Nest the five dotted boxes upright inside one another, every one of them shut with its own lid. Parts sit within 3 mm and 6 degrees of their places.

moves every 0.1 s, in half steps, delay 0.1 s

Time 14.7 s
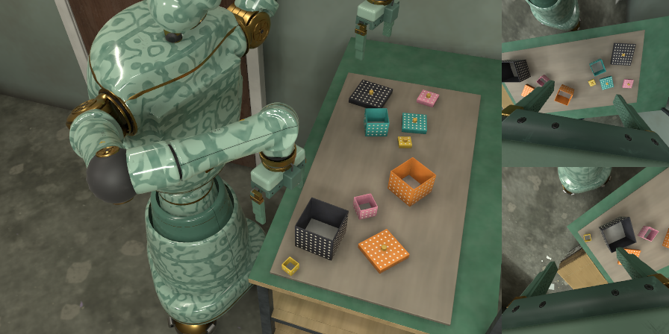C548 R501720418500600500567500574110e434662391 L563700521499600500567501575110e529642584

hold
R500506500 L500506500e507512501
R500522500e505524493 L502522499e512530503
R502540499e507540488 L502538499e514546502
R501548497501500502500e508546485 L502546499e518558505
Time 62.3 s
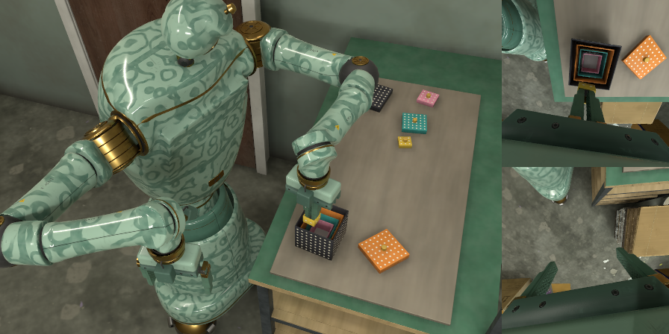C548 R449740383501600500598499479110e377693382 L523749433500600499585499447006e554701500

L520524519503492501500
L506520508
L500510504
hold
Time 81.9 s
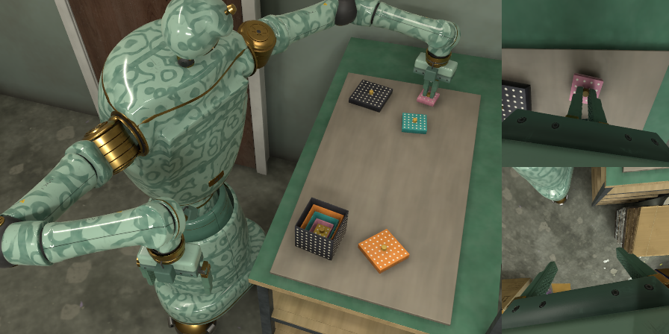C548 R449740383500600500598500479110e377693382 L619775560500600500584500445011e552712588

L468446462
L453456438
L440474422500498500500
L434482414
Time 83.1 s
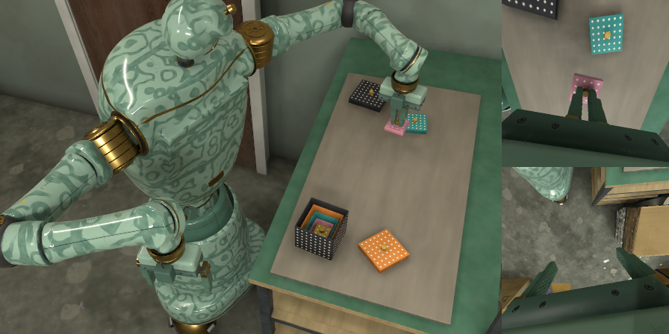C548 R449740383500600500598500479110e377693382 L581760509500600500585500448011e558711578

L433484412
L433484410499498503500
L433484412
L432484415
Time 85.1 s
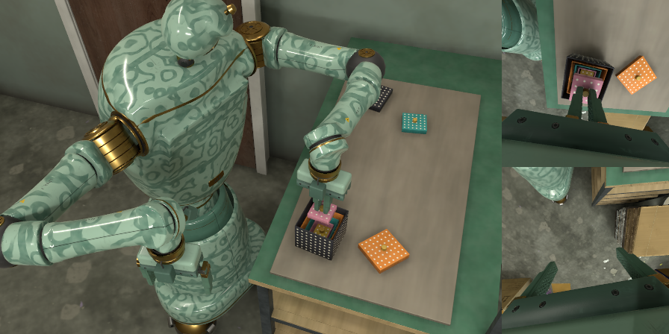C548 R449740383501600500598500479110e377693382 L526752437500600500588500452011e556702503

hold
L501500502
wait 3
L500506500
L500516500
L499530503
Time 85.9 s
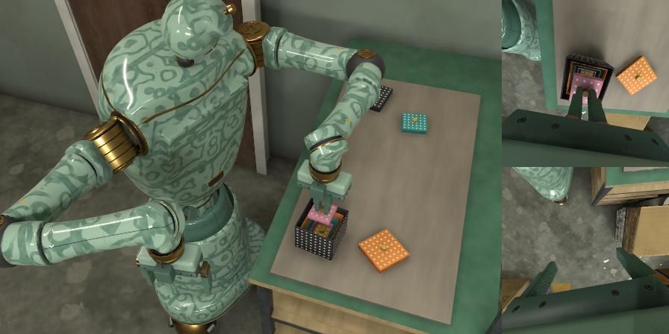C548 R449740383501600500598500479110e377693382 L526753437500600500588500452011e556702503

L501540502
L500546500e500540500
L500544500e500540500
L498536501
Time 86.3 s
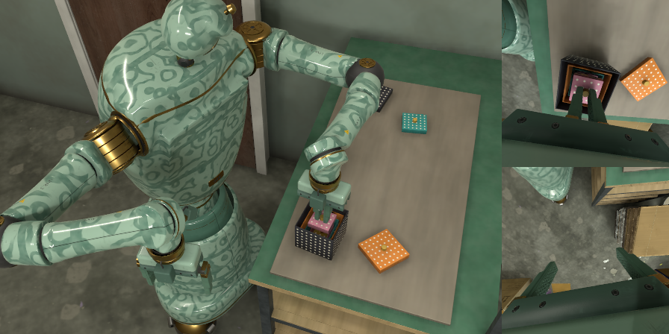C548 R449740383501600500598499479110e377693382 L526763437500600500588500452011e556709503

L498526501
L500520500
L501516502
L501514502
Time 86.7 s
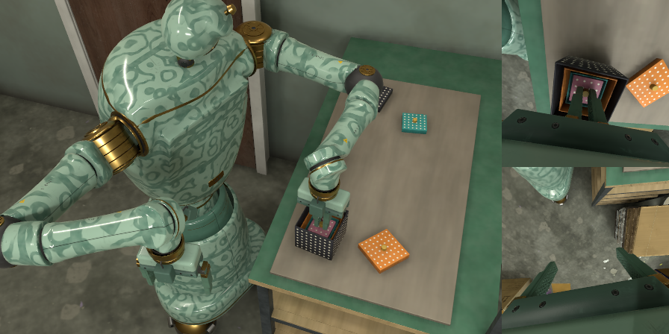C548 R449740383501600500598499479110e377694382 L526768437500600500588500452011e556714503

L498510501
L498504501
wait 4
L500498500
L500496500
L498494501
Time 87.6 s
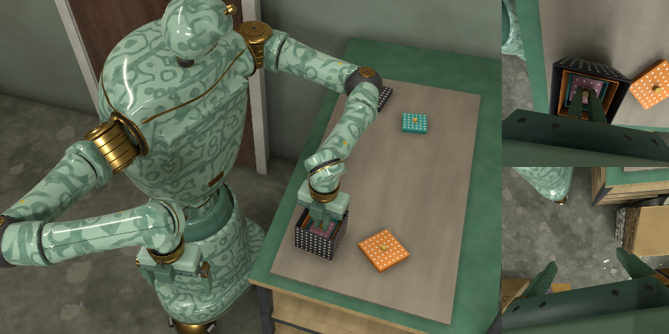C548 R449740383501600500598500479110e377694382 L526770437500600500588500452011e556715503

L496496502
L496502502
L498506501
hold
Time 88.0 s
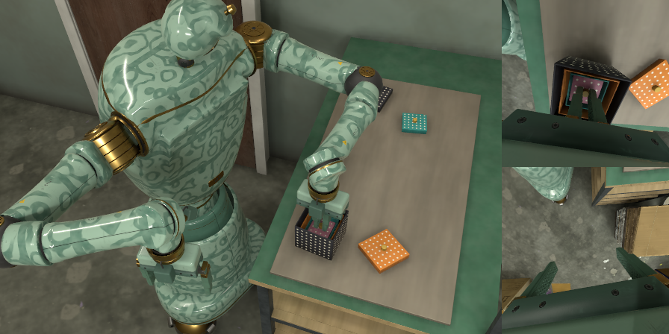C548 R449740383501600500598500479110e377694382 L526770437500600500588500452011e556715503

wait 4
L501500502
L501498502500500500510
L500498500500500500509
hold
hold
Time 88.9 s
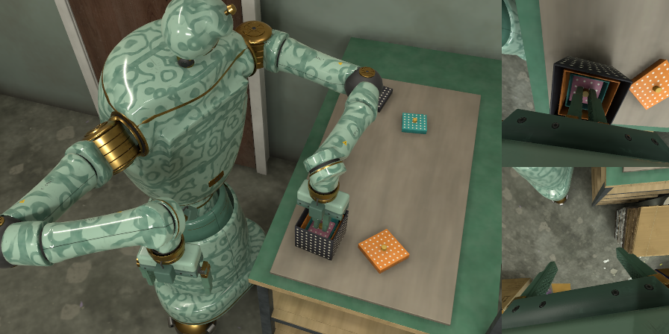C548 R449740383501600500598500479110e377694382 L526770437500600500588500452011e556715503

hold
hold
L499498503
L499488503
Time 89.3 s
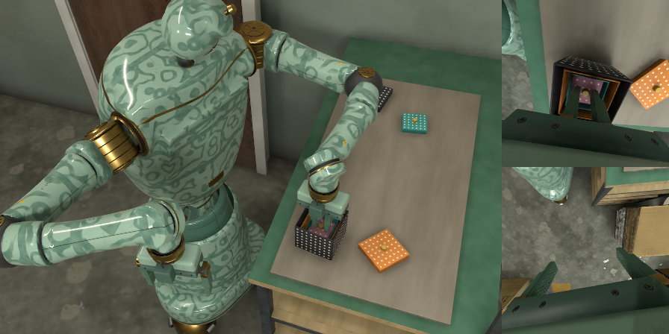C548 R449740383501600500598500479110e377694382 L526770437500600500588500452020e556715503

L501472502
L501444502
L506424508
L526434536500496500500
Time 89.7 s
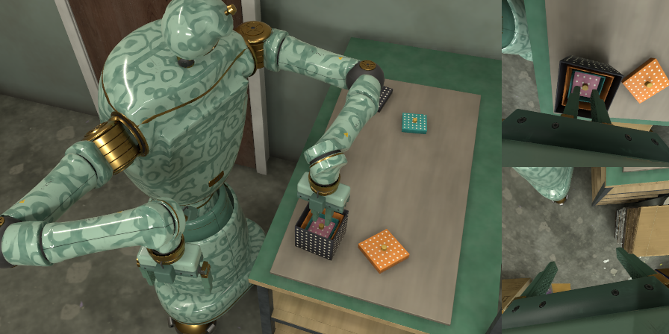C548 R449740382501600500598500479110e377694382 L527759438500600500588500452020e557707504

L549462565500494500503
L565486580500494500500
L570500586502492499500e532510595
L568508587502492499500
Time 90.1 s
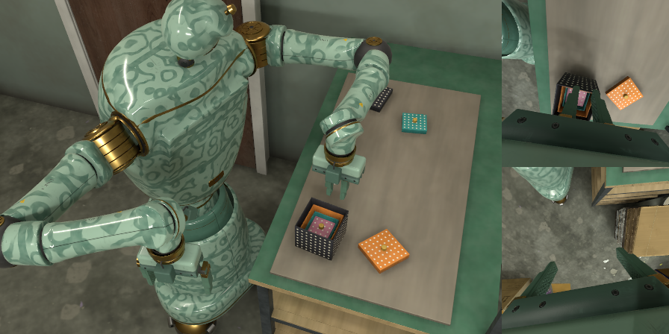C548 R449740383501600500598499479110e377693382 L539754453500600499590500457023e564704522

L569510589502492499500
L571508588502492499500
L571508588502492499503
L569510589502492499500
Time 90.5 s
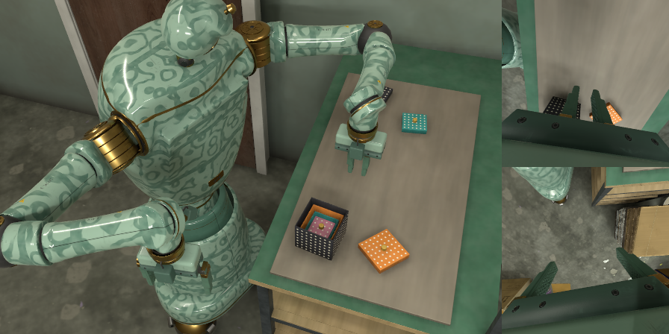C548 R449740383501600500598499479110e377693382 L554756473500600499593500462026e567707544

L568508587502492499500
L568506587500492500500
L568508587500492500500
L569508589502492499500
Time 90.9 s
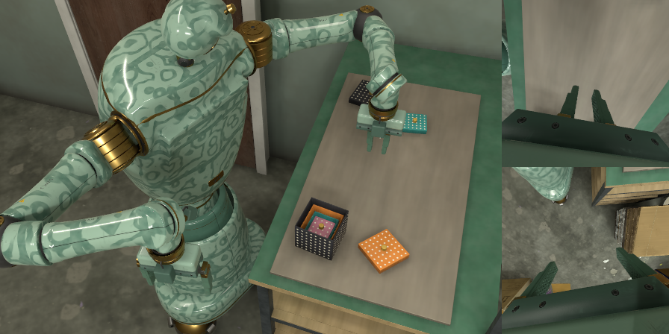C548 R449740383501600500598499479110e377693382 L569758492500600499595500468026e564709564

L568506587502492499500
L568506585502494499500
L568506587502492499500
L568506585502492499500
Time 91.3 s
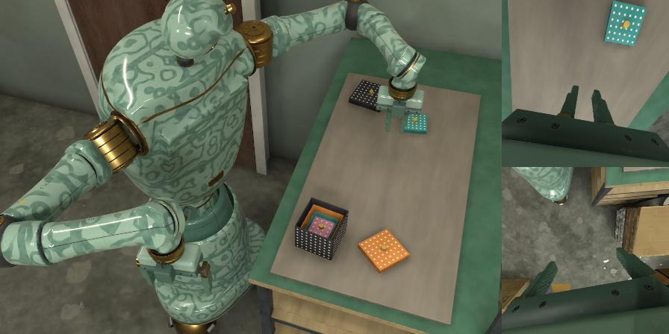C548 R449740383501600500598499479110e377693382 L584759511500600500596500473026e558709578

L568508587502492499500
L564508582502492499500
L559506576500494500500
L546516558499496498500
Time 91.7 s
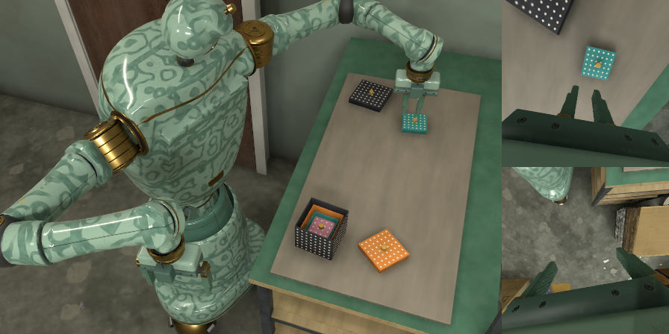C548 R449740383501600500598499479110e377693382 L599761529499600500598501478026e554709585

L533526542501496497500
L517526521
L505520506
L501512502
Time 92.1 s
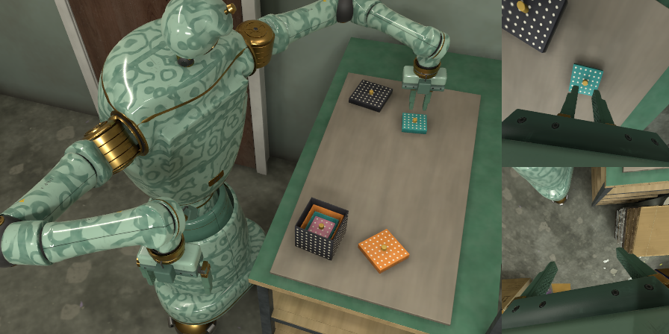C548 R449740383501600500598500479110e377693382 L603767534500600500598500480026e553710587

hold
hold
L497498499
hold
hold
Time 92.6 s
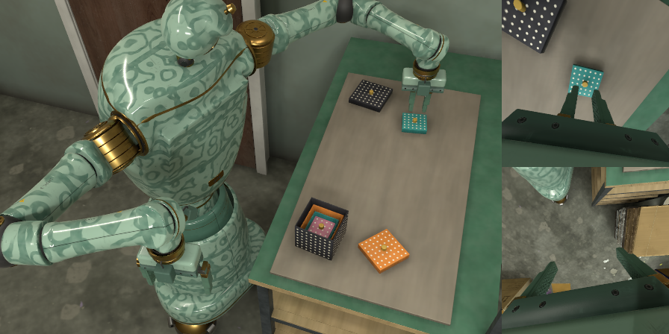C548 R449740383501600500598500479110e377693382 L603767534500600500598500480026e553710587

hold
L499508498
L499516498
L497528499500502500500
L497538499
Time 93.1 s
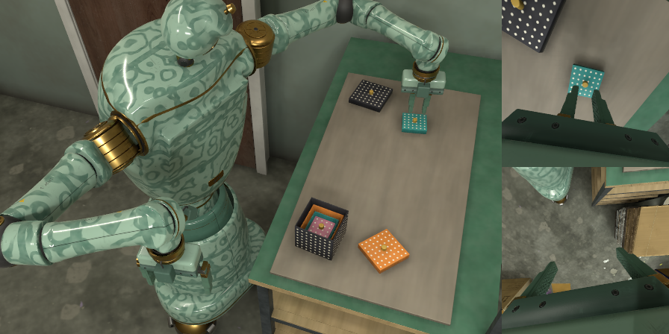C548 R449740383501600500598500479110e377693382 L603770534500600500598500480026e553711587

L497534499
L500526500
L500518500
L498512501
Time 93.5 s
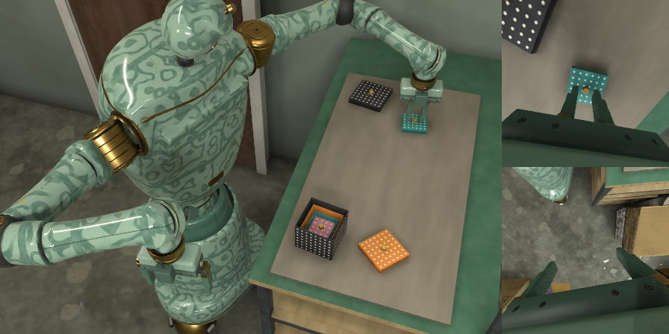C548 R449740383501600500598500479110e377693382 L603777534500600500598500479026e553712586

hold
L500500500
L500500500500500500481
hold
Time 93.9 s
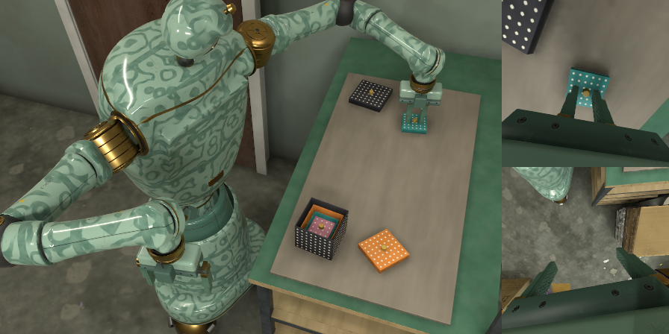C548 R449740383501600500598500479110e377693382 L603778534500600500598500479020e553713586

hold
hold
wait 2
L500486500
L497472499
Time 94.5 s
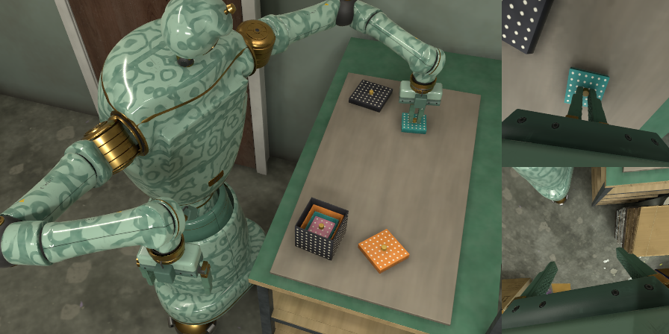C548 R449740383500600500598500479110e377693382 L603777534500600500598500479011e553712586

L486452485500502500500
L473442466500504500500
L455454444500504500500
L439472425498506501500
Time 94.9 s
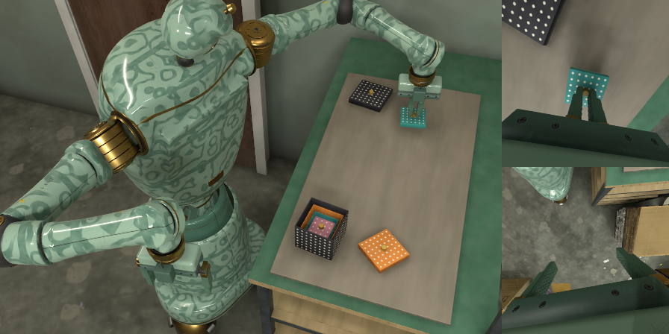C548 R449740383501600500598500479110e377693382 L597767527501600500597499477011e554711585

L434480418501508502500
L433480417501508502500e522496463
L433480417498506501500e525492455
L433480417498506501500
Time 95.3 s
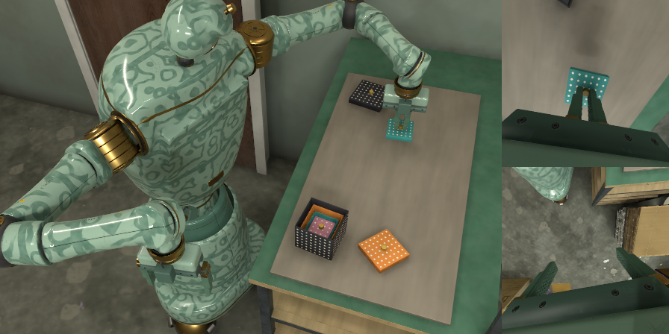C548 R449740383500600500598500479110e377694382 L583762508501600500596499472011e559710577

L434482418499508503500
L432480418499508503500
L433480417498506501500
L433480417498508501500
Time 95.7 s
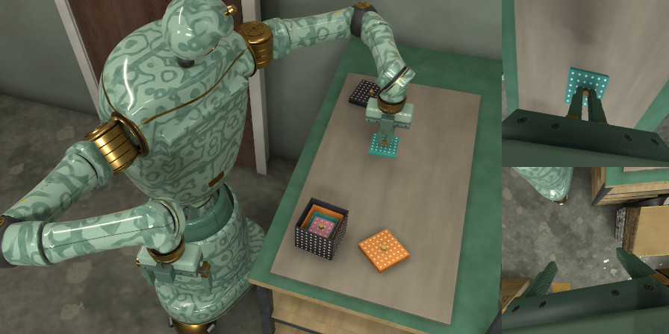C548 R449740383500600500598500479110e377694382 L570759492500600500595500467011e563710567

L434482418500508500500
L432480419500506500500
L434478418498506501500
L434480418498508501500
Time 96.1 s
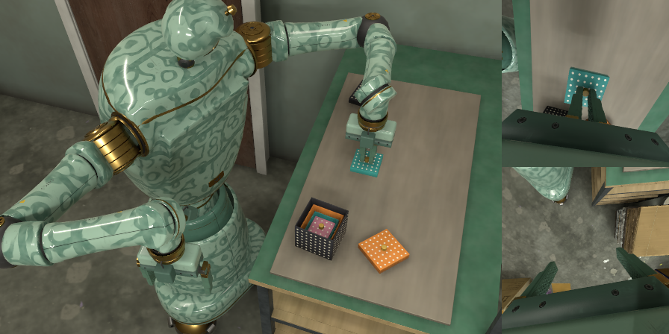C548 R449740383500600500598500479110e377694382 L554754472500600501592500462011e567705543

L434482418498508501500
L432480418498508501500
L432480419498508501500
L435480420498506501500
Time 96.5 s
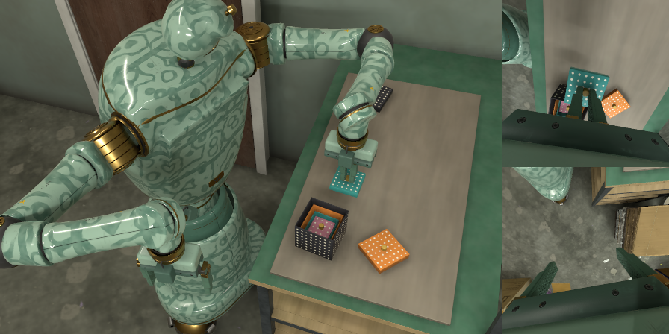C548 R449740382500600500598500479110e377694382 L540750454500600500590500456011e564701522

L437480424498506501500
L441484428498506501500e465494422
L455500444498506501500
L468514462
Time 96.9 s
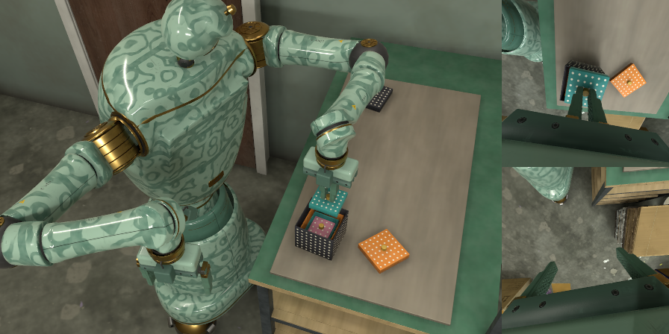C548 R448740382501600500598500479110e377693382 L528748438500600500588500452011e557699504

L484520481
L495518494
L498510501
hold
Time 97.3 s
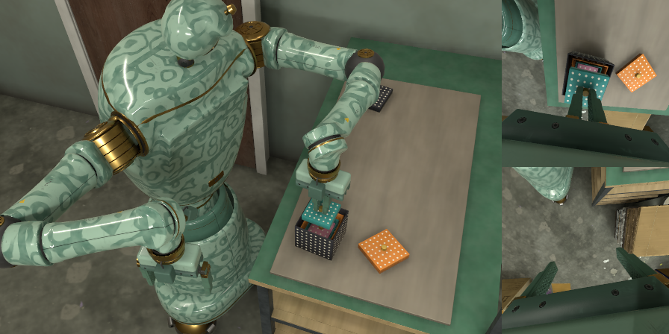C548 R449740383500600500598500479110e377693382 L525751436500600500588500452011e555701502

hold
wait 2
L502508504
L504518505
L504534505
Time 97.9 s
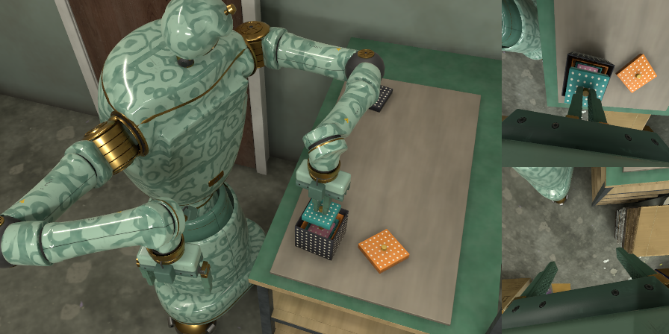C548 R449740383501600500598499479110e377693382 L526753436500600500588500452011e556703502

L502546504
L499544503
L501532502
L500524500
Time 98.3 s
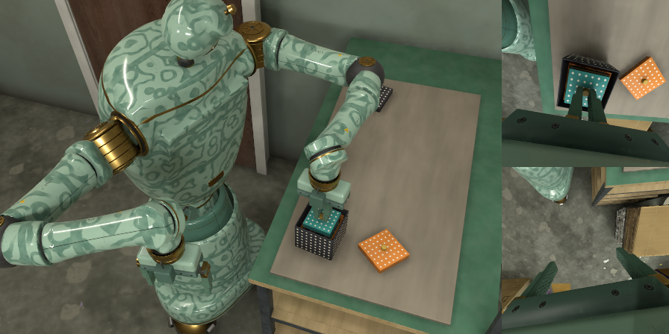C548 R449740382501600500598500479110e377693382 L526761437500600500588500452011e556708503

L500520500
L498518501
L500512500
L499506503
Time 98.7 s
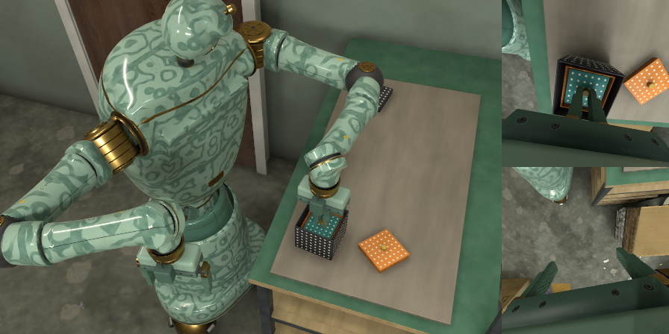C548 R449740382501600500598500479110e377693382 L526766437500600500588500452011e556712503

L499502503
hold
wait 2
L500500500
L500498500501498502510
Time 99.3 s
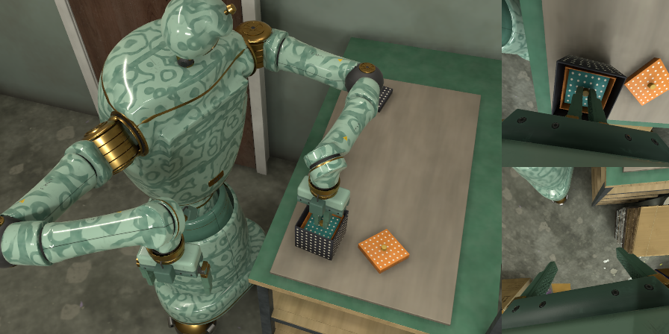C548 R449740383501600500598500479110e377693382 L526766437500600499588500452011e556712503

L500498500500498500509
L498498501500500500500
hold
hold
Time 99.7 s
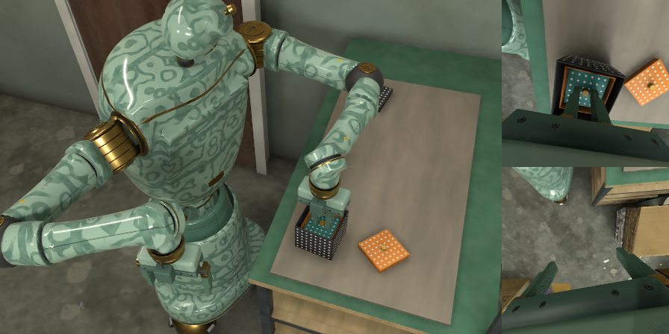C548 R449740383501600500598500479110e377693382 L526766437500600500588500452020e556712503

L501488502
L501472502
L506446499
L517432494500504500503
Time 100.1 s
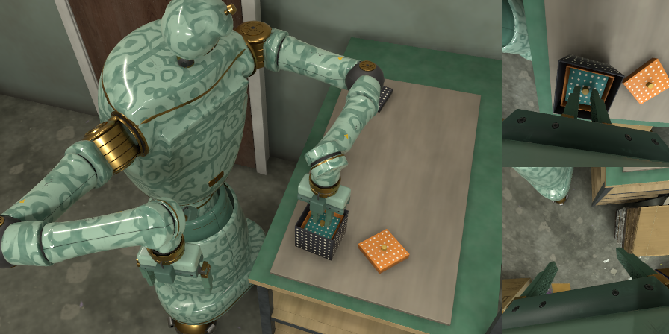C548 R449740383501600500598500479110e377693382 L527762437500600500588500452020e556707503

L539450488500516500500
L558482481500530500504e499512498
L571504477502536499500e497530495
L579512475501538497500
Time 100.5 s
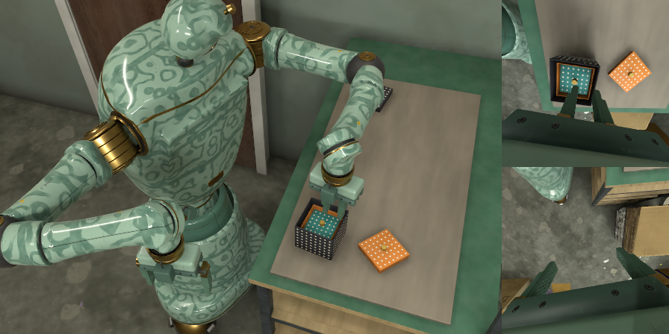C548 R449740383501600500598499479110e377694382 L536754433499600500580501439026e556707502

L583514474499538498500
L580514473499538498500
L573518476499536498500
L559526480499532498500
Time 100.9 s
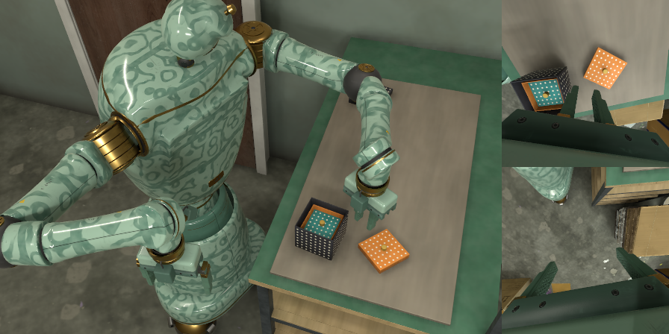C548 R449740383501600500598499479110e377694382 L554757427499600501559501419026e553713498

L544536485499522498500
L527544491
L512536497
L504522498
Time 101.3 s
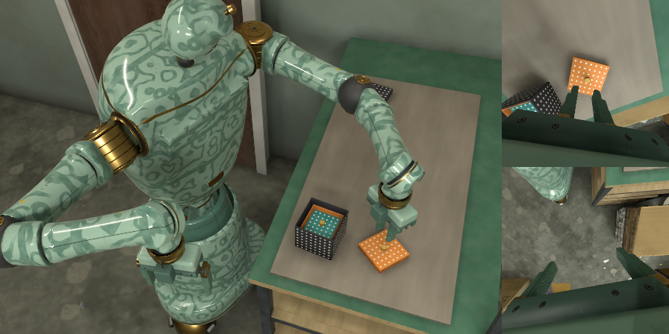C548 R449740382501600500598500479110e377694382 L562765425499600501548501412026e551718495

L500510500
hold
hold
hold
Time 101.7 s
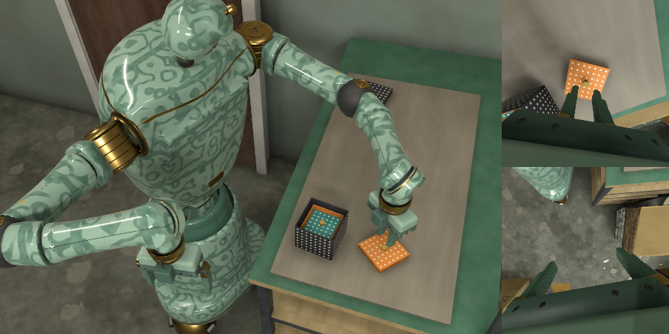C548 R449740383501600500598500479110e377694382 L563767424500600500548500412026e551719496

hold
L499506503500502500500
L501516502
L501528502500502500500
L500536500
L498534501
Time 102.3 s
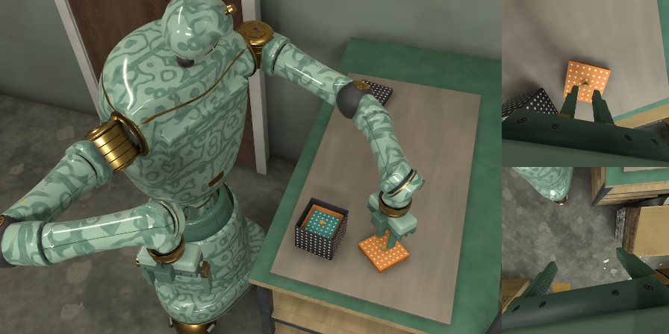C548 R449740383501600500598500479110e377694382 L563770425500600500547500412026e550721496

L498524501
L501516502
L500512500
hold
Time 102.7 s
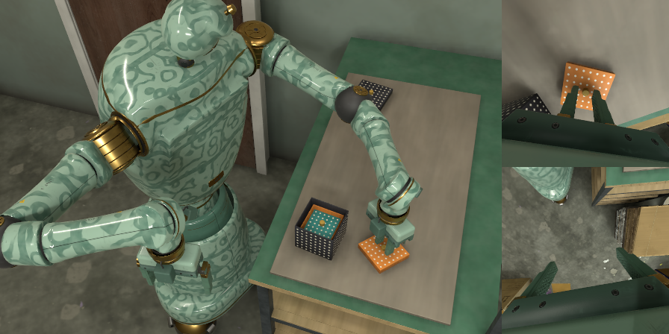C548 R449740383501600500598500479110e377694382 L563777425500600500547501412026e549724496

hold
L499498503499500498481
hold
hold
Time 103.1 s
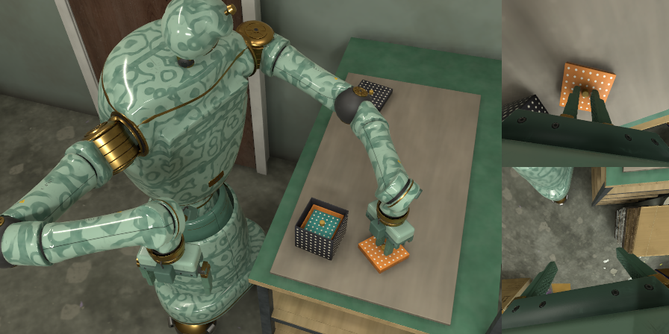C548 R449740383501600500598500479110e377694382 L563777425500600500547500412011e550724496

L500500500
hold
hold
L500488500
